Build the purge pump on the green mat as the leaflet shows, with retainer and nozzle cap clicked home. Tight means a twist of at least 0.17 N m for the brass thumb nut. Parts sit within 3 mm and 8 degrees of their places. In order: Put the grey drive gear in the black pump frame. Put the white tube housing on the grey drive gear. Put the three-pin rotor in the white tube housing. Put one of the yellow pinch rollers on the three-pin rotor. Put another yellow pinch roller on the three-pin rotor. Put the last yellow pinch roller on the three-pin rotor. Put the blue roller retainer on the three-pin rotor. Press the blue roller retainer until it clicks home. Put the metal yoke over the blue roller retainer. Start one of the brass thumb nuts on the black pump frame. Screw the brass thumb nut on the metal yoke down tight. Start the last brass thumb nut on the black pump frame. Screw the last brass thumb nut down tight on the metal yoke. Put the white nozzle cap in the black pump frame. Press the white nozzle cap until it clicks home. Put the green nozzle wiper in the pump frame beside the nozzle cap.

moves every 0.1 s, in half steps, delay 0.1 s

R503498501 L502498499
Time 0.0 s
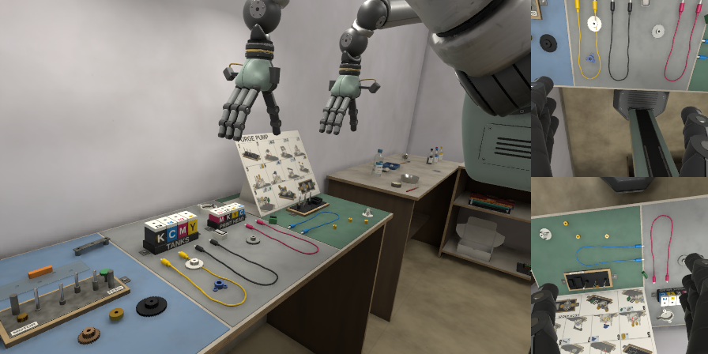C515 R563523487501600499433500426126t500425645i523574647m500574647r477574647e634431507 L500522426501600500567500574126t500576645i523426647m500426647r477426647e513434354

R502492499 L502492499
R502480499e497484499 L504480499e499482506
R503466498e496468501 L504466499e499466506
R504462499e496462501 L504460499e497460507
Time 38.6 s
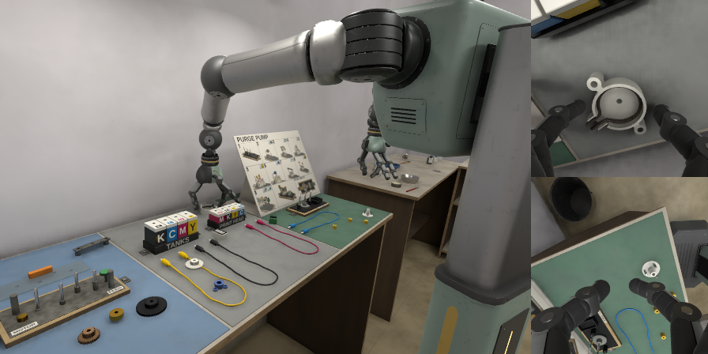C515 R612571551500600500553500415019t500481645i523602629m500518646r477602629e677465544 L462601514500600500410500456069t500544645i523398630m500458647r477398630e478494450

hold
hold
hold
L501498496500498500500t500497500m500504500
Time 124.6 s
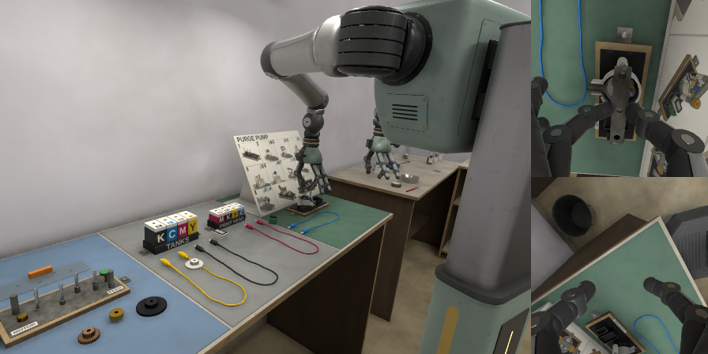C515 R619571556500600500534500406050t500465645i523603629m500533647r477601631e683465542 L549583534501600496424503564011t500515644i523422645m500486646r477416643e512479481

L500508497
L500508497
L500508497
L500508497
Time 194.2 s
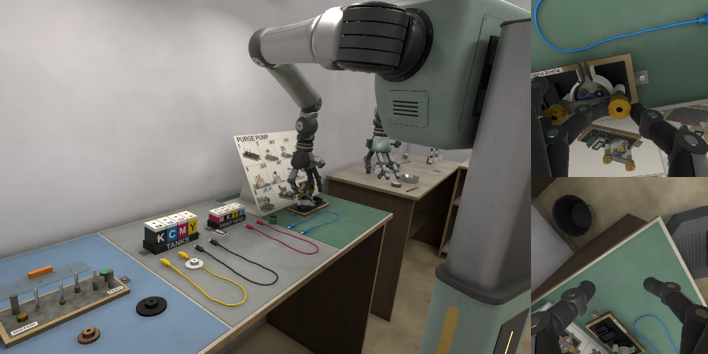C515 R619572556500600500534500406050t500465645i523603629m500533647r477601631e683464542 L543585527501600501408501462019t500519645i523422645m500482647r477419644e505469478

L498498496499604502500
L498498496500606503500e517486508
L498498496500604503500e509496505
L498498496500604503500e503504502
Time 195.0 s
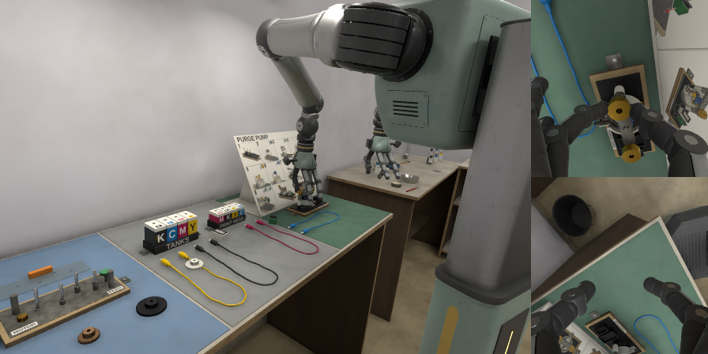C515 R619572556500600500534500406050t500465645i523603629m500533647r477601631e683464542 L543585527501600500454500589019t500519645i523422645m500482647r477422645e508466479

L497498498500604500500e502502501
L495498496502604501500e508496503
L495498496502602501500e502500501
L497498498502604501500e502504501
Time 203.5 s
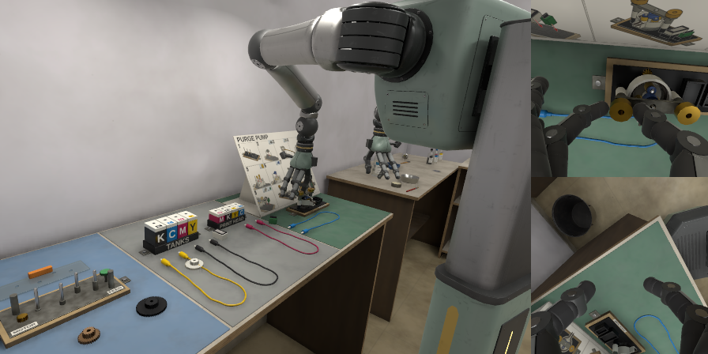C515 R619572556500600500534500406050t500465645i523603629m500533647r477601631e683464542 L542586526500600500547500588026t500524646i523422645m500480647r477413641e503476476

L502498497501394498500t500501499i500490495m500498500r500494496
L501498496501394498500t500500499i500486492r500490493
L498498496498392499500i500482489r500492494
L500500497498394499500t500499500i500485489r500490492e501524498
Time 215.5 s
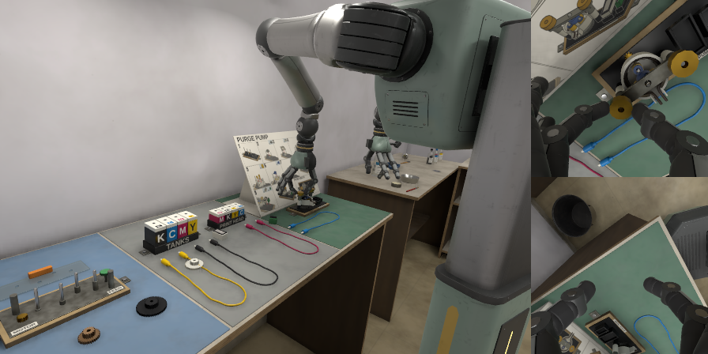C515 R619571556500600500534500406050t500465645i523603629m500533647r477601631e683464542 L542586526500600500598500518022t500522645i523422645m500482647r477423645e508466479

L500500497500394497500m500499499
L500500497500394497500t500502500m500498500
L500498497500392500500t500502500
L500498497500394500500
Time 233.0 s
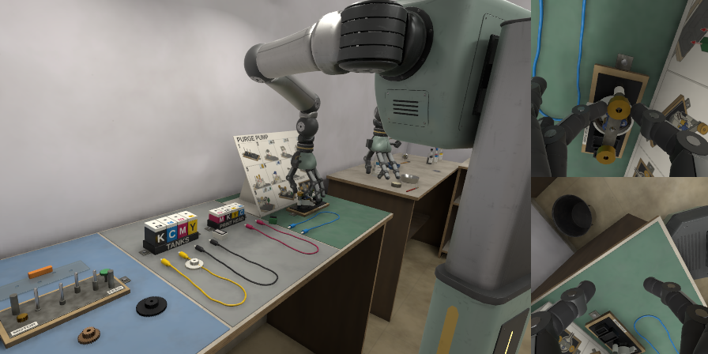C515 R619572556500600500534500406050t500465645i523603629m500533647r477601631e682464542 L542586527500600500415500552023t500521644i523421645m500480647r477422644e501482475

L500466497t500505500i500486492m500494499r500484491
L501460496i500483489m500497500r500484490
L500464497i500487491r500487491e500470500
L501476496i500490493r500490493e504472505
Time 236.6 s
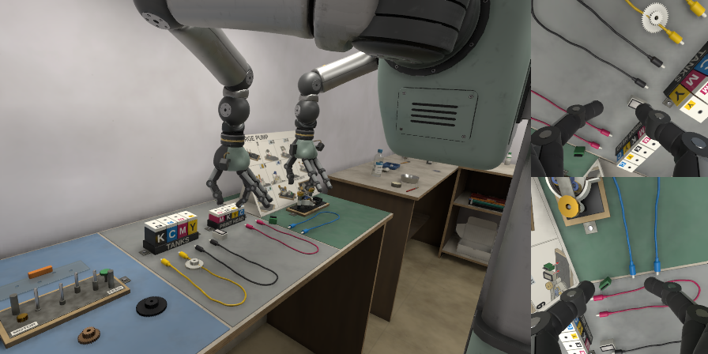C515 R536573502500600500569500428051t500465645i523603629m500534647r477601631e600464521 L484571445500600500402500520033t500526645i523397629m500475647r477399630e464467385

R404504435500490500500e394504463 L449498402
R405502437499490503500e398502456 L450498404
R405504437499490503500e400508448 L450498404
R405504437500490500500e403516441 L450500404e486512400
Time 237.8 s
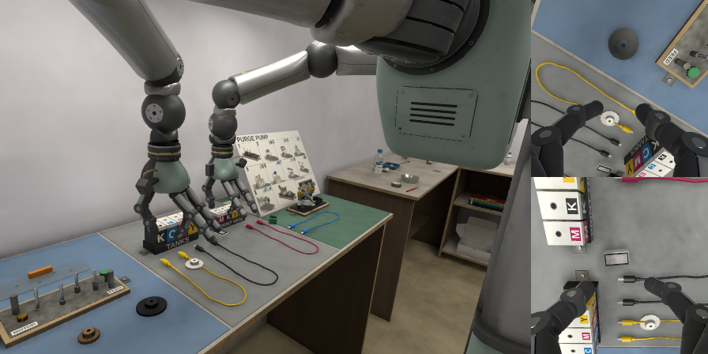C515 R478588465501600500582499443051t500465645i523603629m500534647r477601631e542479480 L459571398500600500402500520033t500526645i523397629m500475647r477399630e456467332

R505540504
R503516501
R502504499
hold
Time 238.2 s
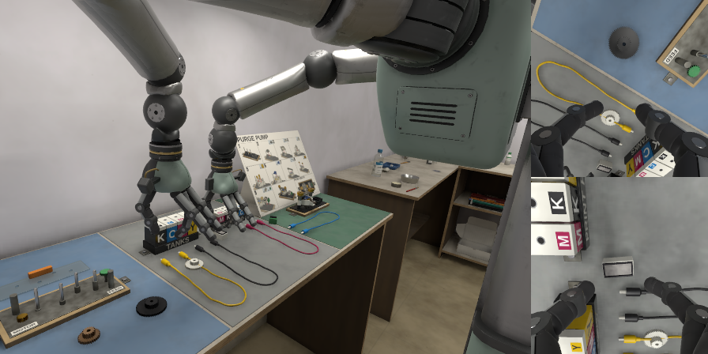C515 R478594465500600500583500444051t500465645i523603629m500534647r477601631e542483479 L459571398500600500402500520033t500526645i523397629m500475647r477399630e456467332

L502498499
hold
hold
R506498501 L504498502
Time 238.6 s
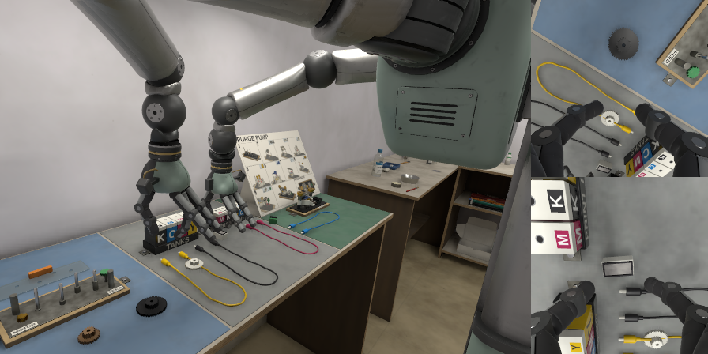C515 R478594465500600500583500444051t500465645i523603629m500534647r477601631e542483479 L459571398500600500402500520033t500526645i523397629m500475647r477399630e456467332

R508498502 L505498504
R507498503
hold
hold
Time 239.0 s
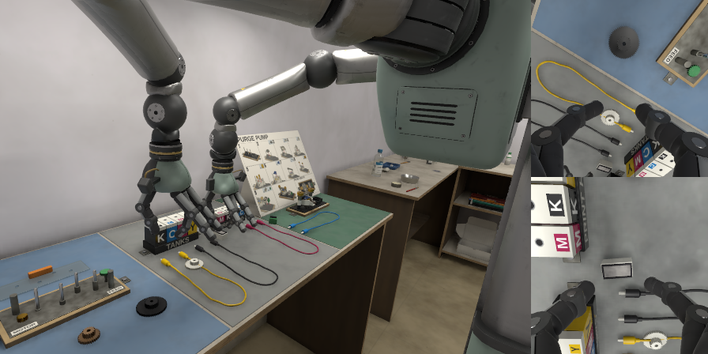C515 R479594465500600500583500444051t500465645i523603629m500534647r477601631e542483480 L459571398500600500402500520033t500526645i523397629m500475647r477399630e456467333

hold
R504510502 Le501510502
R503522505
R503526505
R500524504 L501494502
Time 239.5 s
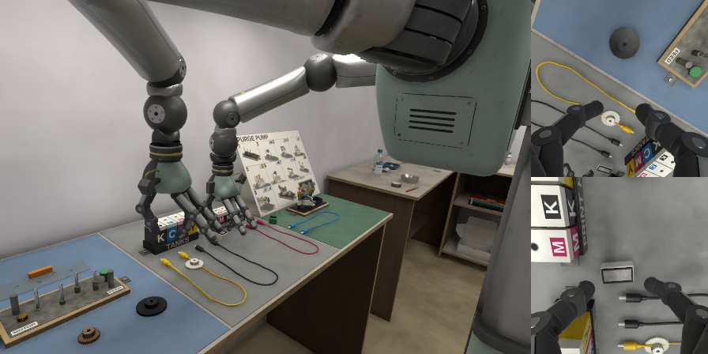C515 R479597466500600500583500443051t500465645i523603629m500534647r477601631e542487479 L459571398500600500402500520033t500526645i523397629m500475647r477399630e456468332

R504526500
R504518500
R504510500
hold
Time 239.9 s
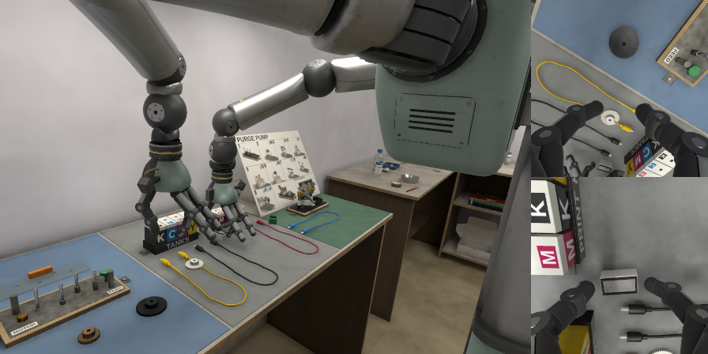C515 R479602466500600500583500444051t500465645i523603629m500534647r477601631e542490478 L459571398500600500402500520033t500526645i523397629m500475647r477399630e456468332

hold
R503498501
Rt500502500m500498500r500502498
R503500501500502500500t500505500m500495500
R503502501t500509500m500491500
Rm500493500r500502498
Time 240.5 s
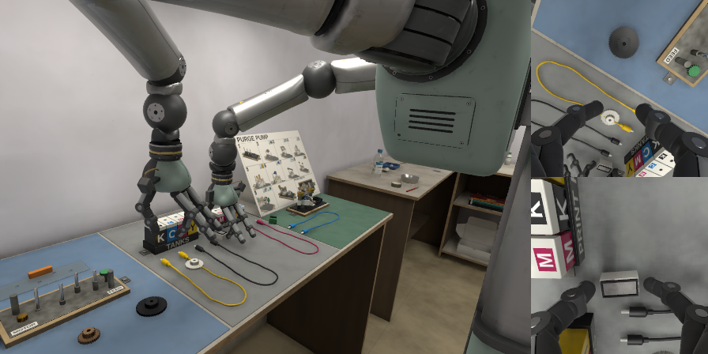C515 R479603466500600500582500443046t500467645i523603629m500531647r477601631e542490478 L459571398500600500402500520033t500526645i523397629m500475647r477399630e456468332

Rt500504499i500499501m500494499r500501499
Rt500508498i500495504m500488497r500499501
Rt500511497i500494505m500483495r500496504
Ri500494505r500493505
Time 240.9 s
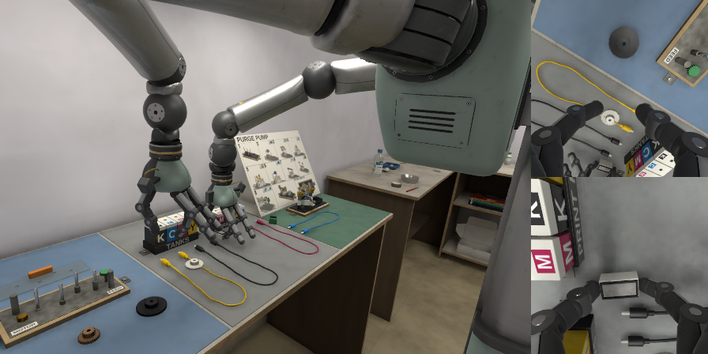C515 R479603466500600500582500443036t500472645i523600631m500525646r477599632e542490477 L459571398500600500402500520033t500526645i523397629m500475647r477399630e456468332

Rt500512497i500494505m500484495r500493505
Ri500494505r500493505
Ri500493505r500493504
R503494501t500511497i500493504m500483495r500493504
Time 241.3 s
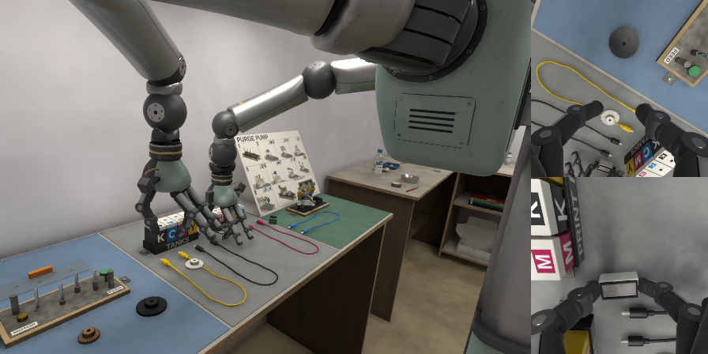C515 R479603466500600500582500443035t500473645i523593637m500525646r477591638e542490477 L459571398500600500402500520033t500526645i523397629m500475647r477399630e456468332

R503478501i500494504r500494504
R504456500i500494504r500493504
R504426500i500494503r500495503
R508404502i500498501r500498501
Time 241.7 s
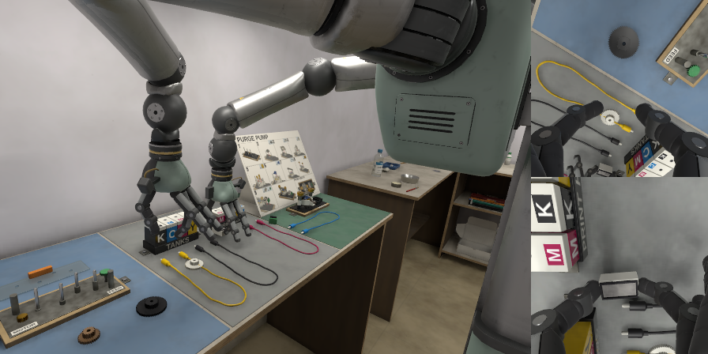C515 R478598466500600500582500443035t500473645i523587641m500525646r477584643e542487479 L459571398500600500402500520033t500526645i523397629m500475647r477399630e456468332

R523400518502500499500i500499500r500499500
R543414537504500500500i500498501
R565450561504502500500e550454563
R584482579504504500500i500497501r500497501e559470567
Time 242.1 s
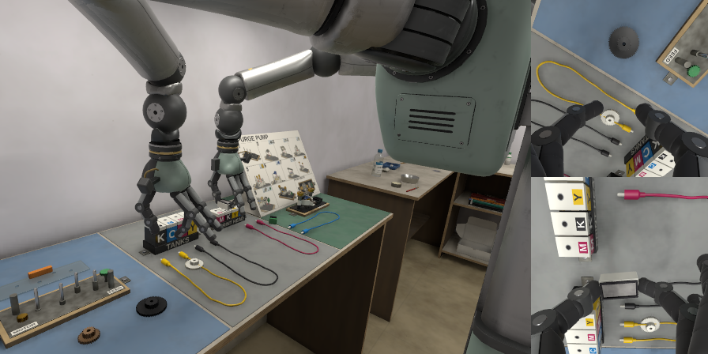C515 R483578471500600502582501443035t500473645i523583643m500525646r477580644e548473488 L459571398500600500402500520033t500526645i523397629m500475647r477399630e456468332

R590498585506504498500e565484565
R591500587506502498500
R590500585508502497500i500498501
R587496584508502497500
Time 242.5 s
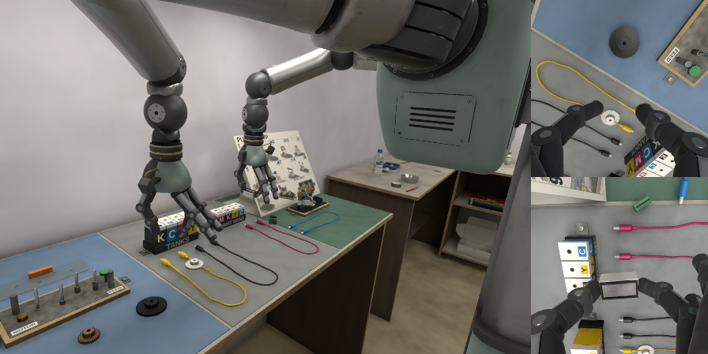C515 R504576491501600507581504441035t500473645i523579644m500525646r477578645e567467507 L459571399500600500402500520033t500526645i523397629m500475647r477399630e456468332

R589498583506502498500
R589500583506504498500e574488538
R590500585508504497500
R590498585508502497500
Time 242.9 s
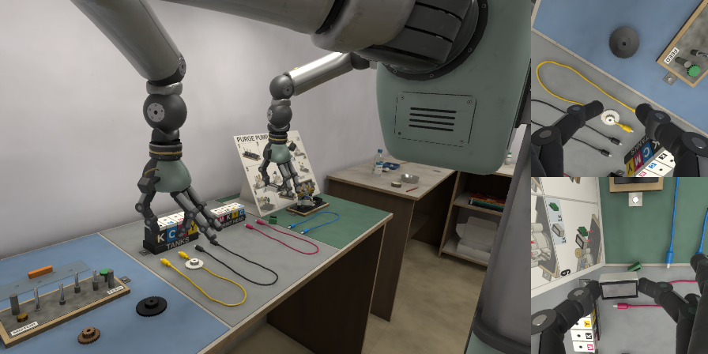C515 R520576507502599511579505439035t500473645i523578645m500525646r477578645e580466514 L459571398500600500402500520033t500526645i523397629m500475647r477399630e456468332

R589498583506502498500e589514531
R590500585508504497500
R589500583508504497500
R587500584509502499500e581512512
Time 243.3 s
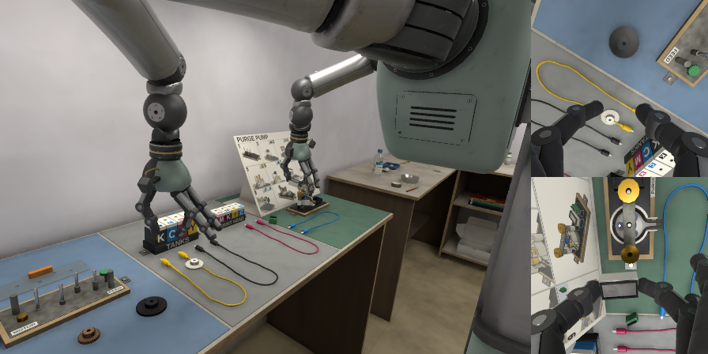C515 R540576526504599517578507438035t500473645i523578645m500525646r477578645e600466521 L460571398500600500402500520033t500526645i523397629m500475647r477399630e456468332

R586508583507502500500e582526509
R579522575506502498500e570530505
R551550550e528544503
R524574523503502498500
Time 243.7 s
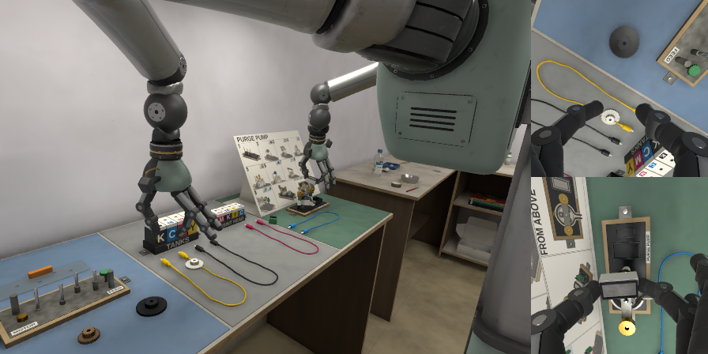C515 R558579545505598521577510437035t500473645i523578645m500525646r477578645e618471523 L460571399500600500402500520033t500526645i523397629m500475647r477399630e456468332

R506568506
R499544498501500502500
R500520496
hold
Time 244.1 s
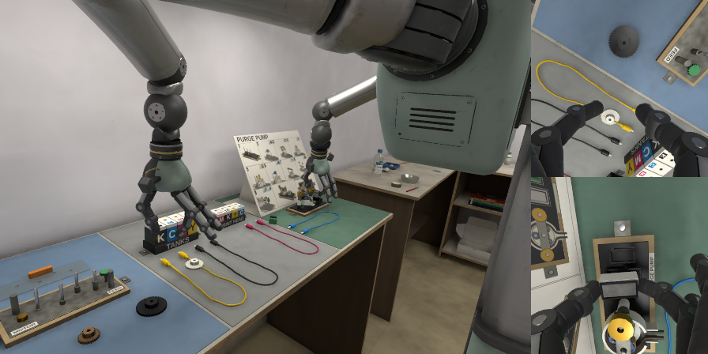C515 R561593548506597522577510437035t500473645i523578645m500525646r477578645e617479523 L459571399500600500402500520033t500526645i523397629m500475647r477399630e456468332

hold
hold
R502498499
hold
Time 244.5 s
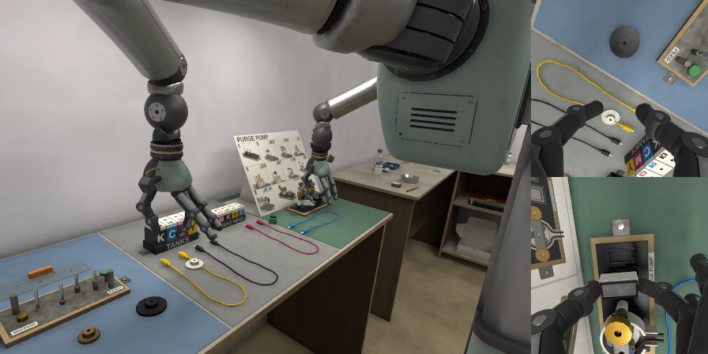C515 R561593548505597522577510437035t500473645i523578645m500525646r477578645e617479523 L460571399500600500402500520033t500526645i523397629m500475647r477399630e456468332

R501498497
R500498496
hold
hold
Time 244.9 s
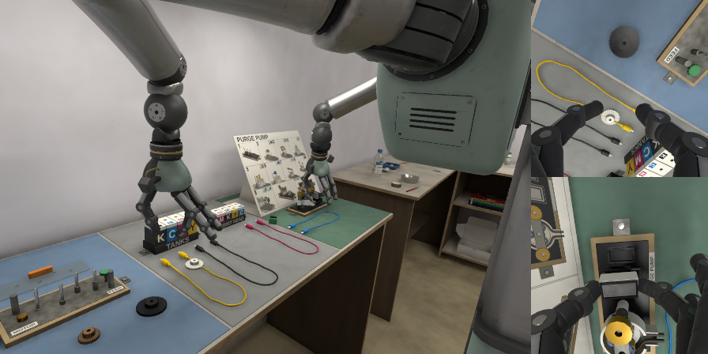C515 R561593548505597522577510437035t500473645i523578645m500525646r477578645e617479523 L460571399500600500402500520033t500526645i523397629m500475647r477399630e456468332

hold
R501500497502500499500
R501506497501500497500
R501508497502500496500
R501506497
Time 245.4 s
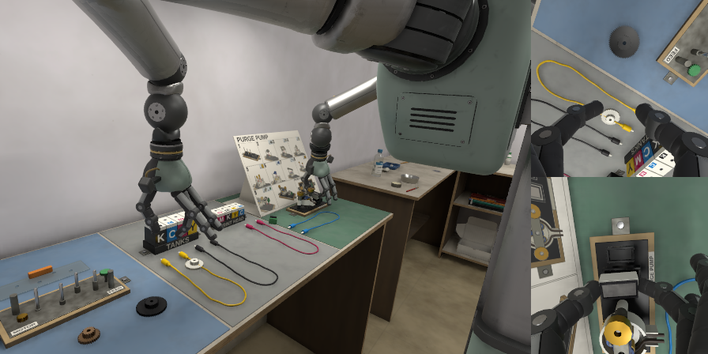C515 R561594547506597523577510437035t500473645i523578645m500525646r477578645e616479523 L460571399500600500402500520033t500526645i523397629m500475647r477399630e456468332

R501504497
R501502497500500500500
R502500496
R504498495498500501500
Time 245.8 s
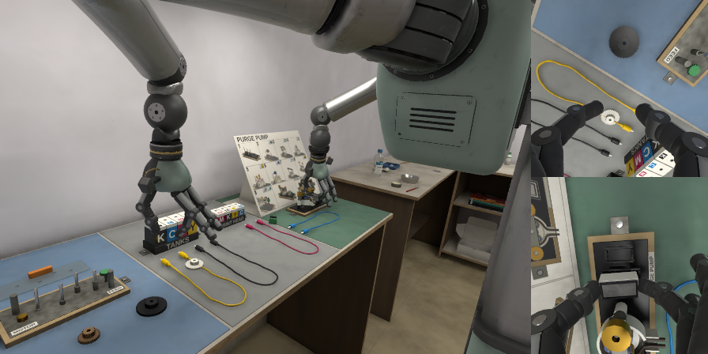C515 R561596547508597523577509437035t500473645i523578645m500525646r477578645e614480523 L460571399500600500402500520033t500526645i523397629m500475647r477399630e456468332

R502498496496500500500
R501500497491500501500
R502500499488500500500
R502500499486502500500
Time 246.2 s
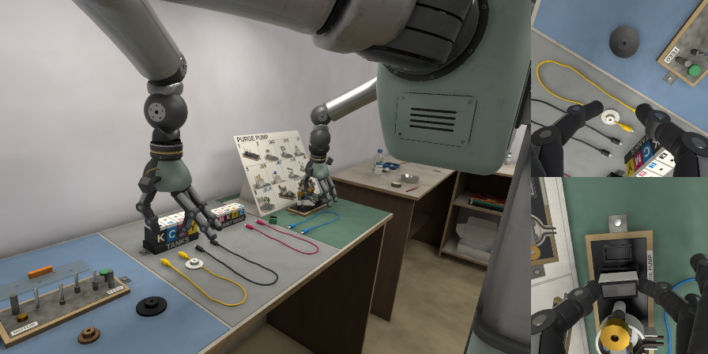C515 R561596547507598520577507437035t500473645i523578645m500525646r477578645e615480523 L460571399500600500402500520033t500526645i523397629m500475647r477399630e456468332

R502502499485502498500
R500500500486502500500
R500500500488500503500
R502500499489500505500
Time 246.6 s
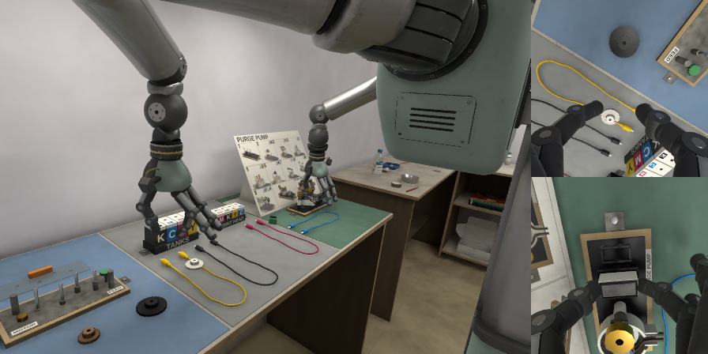C515 R561596547508599509576500435035t500472645i523578645m500525646r477578645e614481523 L460571399500600500402500520033t500526645i523397629m500475647r477399630e456468332

R502500499490500506500
R502500499493500507500
R503502501493500507500
R501502502494500506500
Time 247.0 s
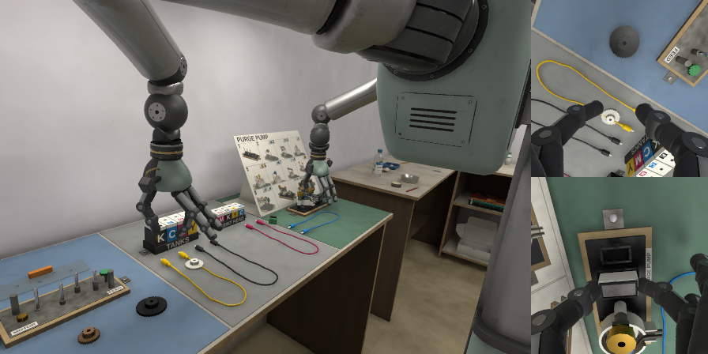C515 R561597548503600501576499435035t500472645i523578645m500525646r477578645e616482523 L460571399500600500402500520033t500526645i523397629m500475647r477399630e456468332

R500502500496500505500
R502500499500500500500
R502500499503500498500
R499500498503500498500
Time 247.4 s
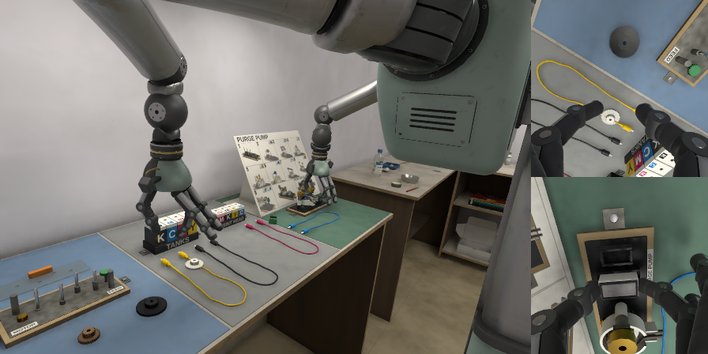C515 R561597548501600499576499435035t500472645i523578645m500525646r477578645e617482523 L460571399500600500402500520033t500526645i523397629m500475647r477399630e456468332

hold
R502500499
hold
Rt500508498m500488497
